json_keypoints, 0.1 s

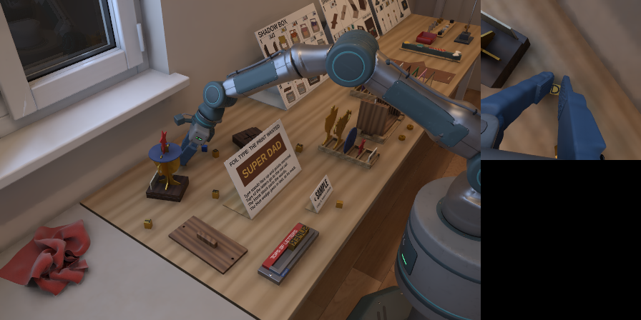R 842 -127 23, 51 12 -85, 22 -98 -1, 14. Base. Camera 472 855 785, 15 -79 -60, -98 -18 -1
{"arm": {"points": [780.2, -141.6, 124.8, 838.0, -110.5, 22.9, 845.4, -143.6, 22.6]}, "base": [0.0, 0.0, 0.000]}

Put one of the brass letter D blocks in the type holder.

{"arm": {"points": [779.3, -141.5, 142.1, 838.5, -117.5, 40.0, 843.0, -137.0, 40.0]}, "base": [0.1, 0.0, 0.000]}
